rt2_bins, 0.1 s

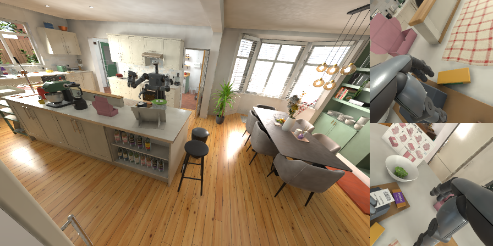R 568 -212 1264, 6 3 -100, 91 42 6, 96, tips 17 -11 122, 29 105 124, 6 105 125, -18 105 121. L 479 -80 1065, -2 4 -100, -77 64 4, 74, tips 17 -2 124, 28 -92 125, 6 -92 125, -17 -92 121. Base. Camera 2381 1130 1790, -86 -18 -48, -25 96 9

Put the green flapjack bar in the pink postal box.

0 128 128 128 128 128 128 0 128 128 128 128 128 128 128 128 128 128 128 128 132 119 126 129 130 114 58 128 128 128 128 128 128 128 128 128 128 128 128 128 128 128
